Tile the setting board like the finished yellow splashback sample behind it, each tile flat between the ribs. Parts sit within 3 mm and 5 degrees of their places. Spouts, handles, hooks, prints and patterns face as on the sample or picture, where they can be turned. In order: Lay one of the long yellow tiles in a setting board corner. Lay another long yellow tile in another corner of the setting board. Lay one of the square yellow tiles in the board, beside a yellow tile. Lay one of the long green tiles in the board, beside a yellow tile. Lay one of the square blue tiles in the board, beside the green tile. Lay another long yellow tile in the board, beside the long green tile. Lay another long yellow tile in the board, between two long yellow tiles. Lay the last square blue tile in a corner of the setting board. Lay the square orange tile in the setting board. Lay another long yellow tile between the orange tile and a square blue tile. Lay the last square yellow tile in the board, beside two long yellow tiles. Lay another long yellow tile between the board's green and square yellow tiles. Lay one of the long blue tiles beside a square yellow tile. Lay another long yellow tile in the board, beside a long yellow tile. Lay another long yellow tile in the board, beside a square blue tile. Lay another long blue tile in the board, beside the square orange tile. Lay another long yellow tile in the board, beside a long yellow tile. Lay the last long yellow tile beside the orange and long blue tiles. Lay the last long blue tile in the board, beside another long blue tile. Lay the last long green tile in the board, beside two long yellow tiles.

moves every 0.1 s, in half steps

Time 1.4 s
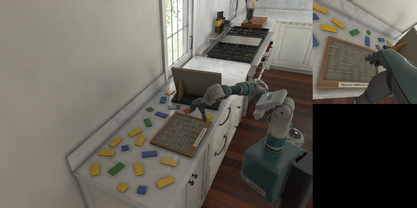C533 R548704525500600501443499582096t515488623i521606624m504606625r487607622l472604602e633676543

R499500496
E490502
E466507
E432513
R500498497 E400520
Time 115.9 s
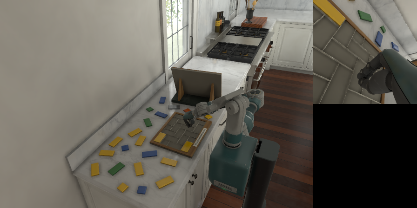C533 R543759570512598518418500557000t515541624i523550625m507550625r490541561l479540555e639698554

R511514470501486498500
R506510483500492500500
hold
hold
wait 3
R498500499
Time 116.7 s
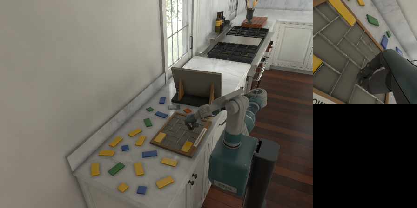C533 R545761566511597519414500551000t515541624i523550625m507550625r490541561l479540555e642697552

hold
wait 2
Rt500502499i500502500m499498499
Rt500491502i501512503m499493492
Rt500476503i500530504m498487476r500500502l500500501
Rt499463501i495547500m499491461l500500502
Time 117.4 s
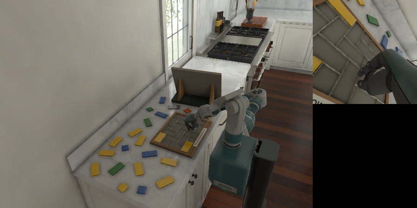C533 R545762566511597519414500551006t515531626i524562629m505542614r490541561l479540555e641697552

Rt501461498i494538497m501500464l501498503
Rt501470496i495522496m501505478r500500502l501498503
Ri496515496m501503492r500500502l500499502
Rt500493498m501502497r500500502
Ri498508497m501502497r500500502l500501501
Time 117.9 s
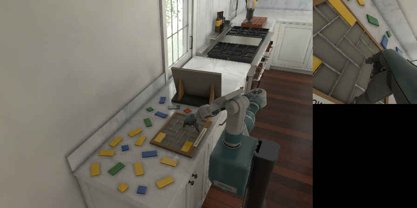C533 R545762566511597519414500551068t516489623i516602625m506542576r490541564l479538559e641697552

hold
Rt499506501i499498500
R492492490t500512501i500493500
R480486479t500514500i500490500
R462486463499502502500t500512495i500492498
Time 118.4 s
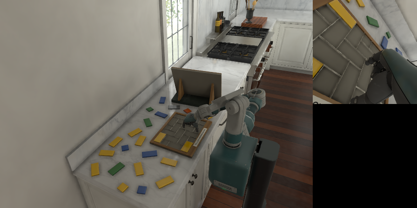C533 R543760564511598519414500551054t515499624i515594626m507544574r490541566l479539560e640698554

R447492449497504501500t500512489i500490490
R434496439497504501500t500510489i500490488
R428500430496502502500t500505499i500495498m500500499r500500499l500500499
R424500428496502502500t500500498i500501498m499500500r500499500l500499500e395534539
R424500428496504502500t500501496i500501498l501500500
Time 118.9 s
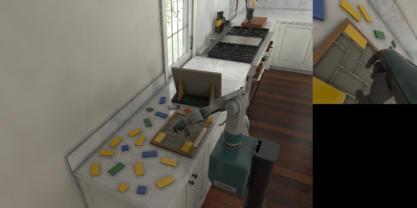C533 R526759549510598516416500554036t515512616i515582618m506544574r490540565l479539559e616708564

R424498428496504502500t500504494i500497497m500500499r499500500l500500499
R427500428496504502500t500506497i500494499m501500497r500500497l501500497
R427498428496504502500t500499498i500500497m500500501r500500501l500500501
R427498428496504502500t500497501i500502500r500500501l500500501
R427500428496502502500t500500501i500499500m500499500r500501500l500501500
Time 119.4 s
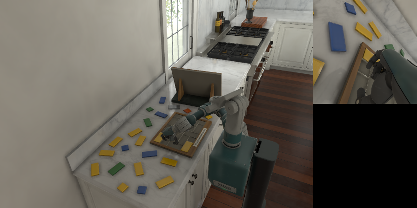C533 R505759530508599512418500557033t515515610i515580613m506544574r490540566l479539559e583716567

R426500429496502502500t500499501i500501500m500500501r500500501l500500501
R426500429496504502500t500502499i500498498m500500499r500500499l501500500
R427498428496504502500t500504499i500496498m500500497r500500497l500500497
R427498428498504503500r500500497l501500497e405488464
R427498428497504505500m500500497r500500497l501500497e410476460
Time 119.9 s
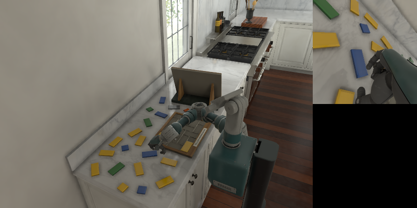C533 R485760511507599508420500560027t515518610i515576612m506543571r490540563l479539557e554719557

R428498430495504504500t500496500i500504500m500500503r500500503l500500503e416468456
R428500430t500495499i500505498r500500502l500500502e421476450
R426498429496502502500r500500502
R427500428497504505500i500501499r500500502l500500501
R427500428497504505500
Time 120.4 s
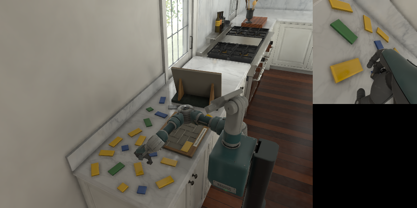C533 R465760493504600505422500562033t515514609i516580610m506543574r490540565l479539559e532714543

R428500430495504504500l500500501
R428498430495504504500
R428500430e449506422
R434508435498502503500
R444516443495502504500e463498433
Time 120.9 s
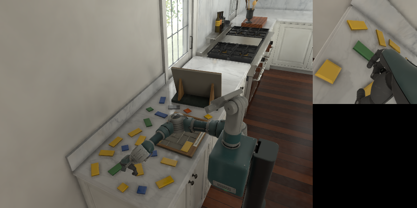C533 R445760475502600502424500564033t515514609i515580610m506543574r490540566l479539559e517714523

R463524461498502503500e476488455
R481528481e486494473
R494520494
R499508497499500502500
hold
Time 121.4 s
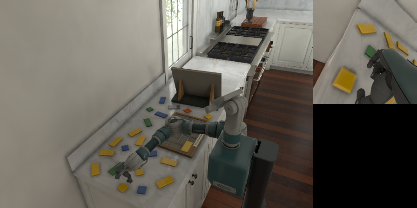C533 R440766470501600500424500565033t515514609i515580610m506543574r490540566l479539559e514713516

hold
hold
hold
R504500500
hold
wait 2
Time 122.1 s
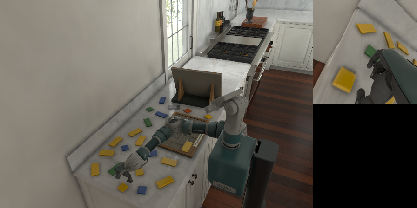C533 R440766470500600500424500565033t515514609i515580610m506543574r490540566l479539559e514713516

R500522488
R499542478500498500500
R498548476500496500500
R498536480
R502524489
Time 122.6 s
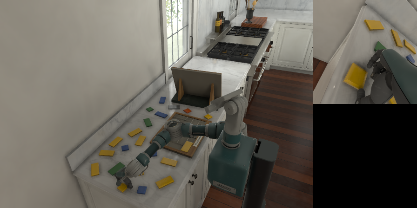C533 R439774466501600500423500564033t515514609i515580610m506543574r490540566l479539559e514718513

R502514497499500502500
hold
hold
R501504498t501503498i501497498
Rt501505498i501495498
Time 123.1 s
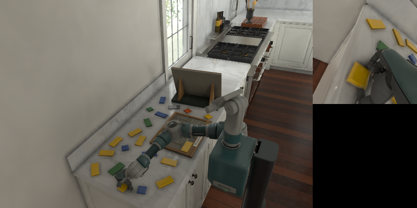C533 R439776465499600500423500564032t516514609i516579609m506543574r490540566l479539559e514718512

Rt501505498
Ri500496500
Ri500497499r500500499
Rt500508498i501491497m500500498r500500497l500500498
R503500499t500513496i502487495m500500497
